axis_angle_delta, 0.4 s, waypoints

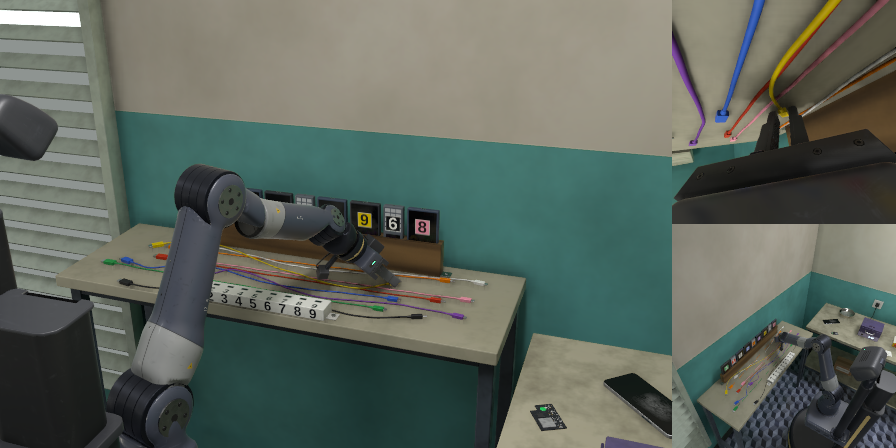R 625 -254 866, 50 -49 -71, 70 72 0, 16. Base. Camera -868 -686 1639, 87 32 -38, 34 -94 -2

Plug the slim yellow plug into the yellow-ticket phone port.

position: 0.1 -0.1 0.0; gripper: 0.2
base: 0.0 0.0 0.0
